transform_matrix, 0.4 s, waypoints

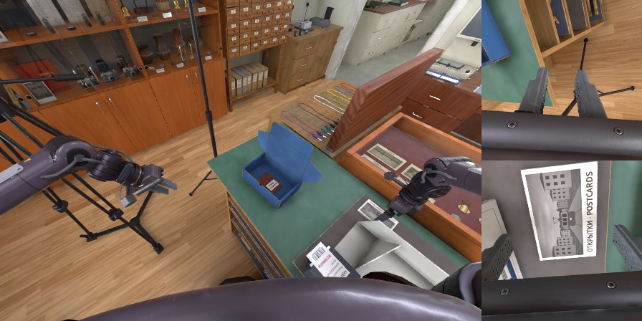R 339 -623 73, 0 0 -100, 47 -89 0, 110. L 469 199 205, 11 -48 -87, -8 87 -49, 30. Base. Camera 131 -11 743, 63 -8 -78, -12 -99 0
right matrix: 0.885 0.465 -0.002 0.339 0.465 -0.885 -0.003 -0.623 -0.003 0.002 -1.000 0.073; gripper: 0.110
left matrix: -0.990 -0.082 0.112 0.469 -0.127 0.866 -0.483 0.199 -0.058 -0.493 -0.868 0.205; gripper: 0.030
base: 0.000 0.000 0.000

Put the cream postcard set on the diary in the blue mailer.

right matrix: 0.879 0.477 0.002 0.344 0.477 -0.879 0.000 -0.623 0.001 0.001 -1.000 0.025
left matrix: -0.990 -0.082 0.113 0.469 -0.127 0.867 -0.483 0.199 -0.059 -0.492 -0.868 0.205
